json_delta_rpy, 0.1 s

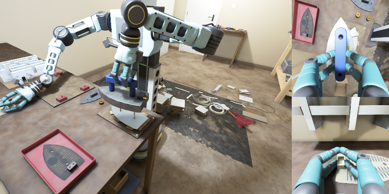R 727 -298 22, 97 -4 -26, -4 -100 0, 0, tips 19 -6 130, 19 5 130, -19 15 131, -19 -13 131. L 478 253 242, 4 -17 -99, -98 -20 0, 18, tips 19 18 130, 19 -17 130, -19 -17 130, -19 17 130. Base. Camera 839 556 491, -72 -41 -57, -53 85 5

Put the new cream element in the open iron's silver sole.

{"right": {"position": {"x": -0.3, "y": 0.2, "z": 0.9}, "thumb": {"thumb_x": 0.0, "thumb_y": -4.0, "thumb_z": 1.5}, "index": {"index_x": 0.0, "index_y": 6.2, "index_z": 2.4}, "middle": {"middle_x": 0.0, "middle_y": 3.3, "middle_z": 2.0}, "ring": {"ring_x": 0.0, "ring_y": -3.7, "ring_z": 2.0}}, "left": {"grip": 0.03}}
